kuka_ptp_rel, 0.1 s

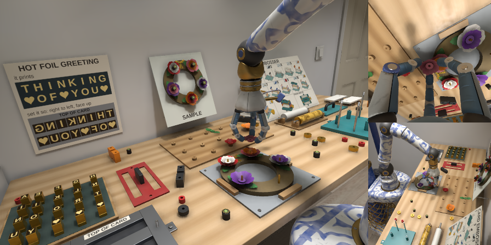R joints -22 8 -24 115 3 58 -125, 433 0 74, 0 -1 -100, -53 84 -1, 37, tips 0 -27 146, 23 13 146, -23 13 146. Torso joints 428. Base. Camera 6 460 344, 83 -45 -32, -50 -86 -9

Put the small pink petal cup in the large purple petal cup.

PTP_REL {A1 -2.03, A2 -1.71, A3 1.77, A4 1.65, A5 -1.05, A6 -0.08, A7 2.38}
GRIP(33.0)
